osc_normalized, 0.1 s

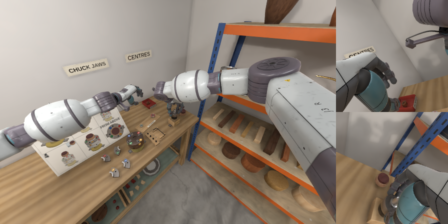R 779 -28 109, 0 2 -100, 56 -83 -2, 42, tips 19 25 153, 34 87 154, 9 88 154. L 779 222 223, 55 -18 -82, -78 25 -57, 36, tips 21 -30 153, 34 -87 154, 8 -87 154. Base. Head 2 40. Camera 152 3 644, 76 2 -65, 3 -100 0

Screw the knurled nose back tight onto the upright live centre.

[0.001, 0.000, 0.003, -0.004, 0.009, -0.319, 0.55, 0.000, 0.000, 0.000, 0.000, 0.000, 0.000, 0.000, 0.000, 0.000, 0.000, 0.000, 0.000, 0.000, 0.000, 0.000, 0.39, 0.000, 0.000, 0.000, 0.000, 0.000, 0.000, 0.000, 0.000, 0.000, 0.000, 0.000, 0.000, 0.000, 0.000]
